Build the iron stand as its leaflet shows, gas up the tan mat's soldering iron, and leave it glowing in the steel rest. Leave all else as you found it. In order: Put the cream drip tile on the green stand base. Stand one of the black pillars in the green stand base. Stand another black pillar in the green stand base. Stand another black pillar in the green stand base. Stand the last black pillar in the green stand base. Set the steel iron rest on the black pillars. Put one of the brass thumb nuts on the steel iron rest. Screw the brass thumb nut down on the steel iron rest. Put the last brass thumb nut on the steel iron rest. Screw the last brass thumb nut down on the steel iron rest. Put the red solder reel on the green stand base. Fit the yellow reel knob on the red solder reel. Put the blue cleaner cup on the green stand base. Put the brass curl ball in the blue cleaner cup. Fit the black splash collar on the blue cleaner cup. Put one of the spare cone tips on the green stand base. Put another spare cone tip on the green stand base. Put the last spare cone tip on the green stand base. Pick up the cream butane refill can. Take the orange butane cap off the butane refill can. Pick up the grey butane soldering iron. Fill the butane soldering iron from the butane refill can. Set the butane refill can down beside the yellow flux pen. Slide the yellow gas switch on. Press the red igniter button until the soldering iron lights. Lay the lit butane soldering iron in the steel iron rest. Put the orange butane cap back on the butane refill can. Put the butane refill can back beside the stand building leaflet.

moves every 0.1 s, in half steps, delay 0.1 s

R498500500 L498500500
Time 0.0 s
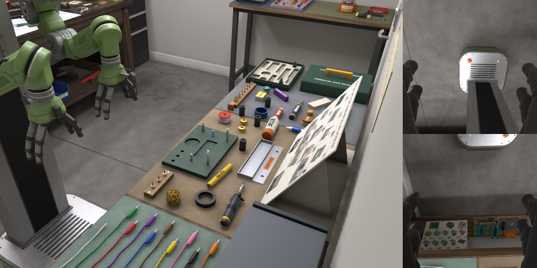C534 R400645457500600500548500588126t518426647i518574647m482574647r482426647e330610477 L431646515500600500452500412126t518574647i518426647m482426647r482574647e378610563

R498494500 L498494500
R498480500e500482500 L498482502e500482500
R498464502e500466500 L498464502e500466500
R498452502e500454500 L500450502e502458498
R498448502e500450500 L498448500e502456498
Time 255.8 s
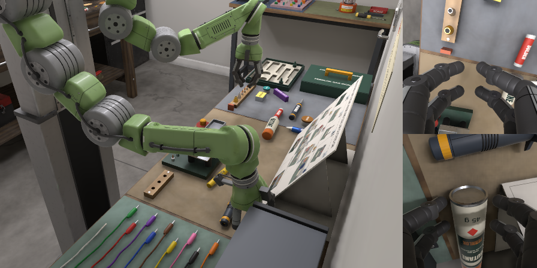C534 R538665403526596504552483583056t518464647i518536646m482535646r482464647e449607428 L544639549500600500596500473014t518515647i518485647m482485647r482515647e472599534

hold
R498498500
hold
Rt500503500i500497500m500497500r500503500
Rt500505500i500495500m500495500r500505500
R498498500t500505500r500505500
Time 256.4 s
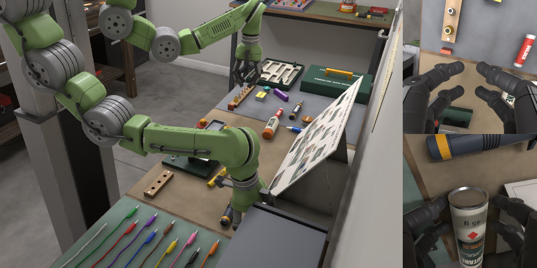C534 R539666403527596504552483583052t518466647i518534646m482534647r482466647e449607428 L544639549500600500596500473014t518515647i518485647m482485647r482515647e472599534

Rt500505500i500495500m500495500r500505500
Rt500505500i500495500m500495500r500505500
Rt500505500i500495500m500495500r500505500
Rt500501500i500495500m500499500r500505500
Rt500509498i500488497m500488497r500512497
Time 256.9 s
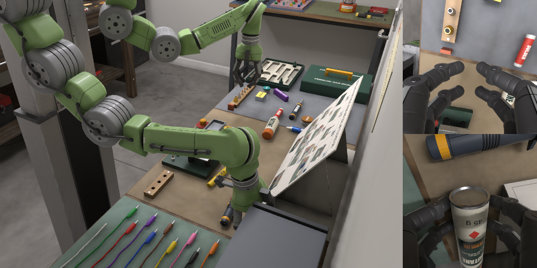C534 R539666403527596503552483583042t518472647i518529647m482530647r482471647e449607428 L544639549500600500596500473014t518515647i518485647m482485647r482515647e472599534

Rt500524491i500467487m500466486r500534486
Rt500538481i500450471m500449471r500550470
Rt500540478i500447467m500446466r500553466
Rm500447467
Rt500538480r500552468
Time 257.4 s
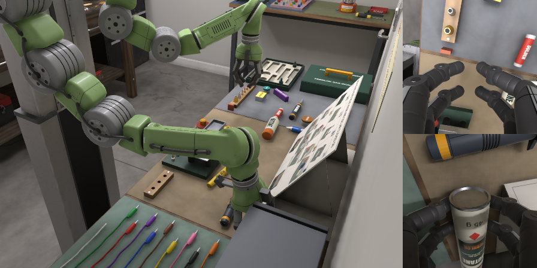C534 R539666403527596503552483583036t518475646i518527646m482528646r482474646e449607428 L544639549500600500596500473014t518515647i518485647m482485647r482515647e472599534

hold
Rr500551468
R496496500 L500498502502500500500t500502500i500498500m500498500r500502500
R490486502 L504502514510502498500t500508500i500492500m500492500r500508500
R482474504 L512504532520504494500t500513500i500487500m500487500r500513500
R464458512 L526506556534508488500t500516500i500483500m500483500r500517500
R444448520 L540504576546510482500
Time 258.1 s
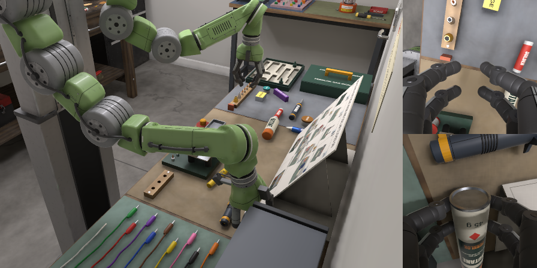C534 R537664403527596503552483583036t518475646i518527646m482528646r482474646e448608428 L546640553502600507596500472028t518522647i518479647m482479647r482522647e472600534

R426446528 L554494582554512476500
R418448532 L566484578556514470500
R414450536 L578472564554518466500
R416452536500498502500 L586462548552522462500
R420454534500494502500 L592452528548526456500
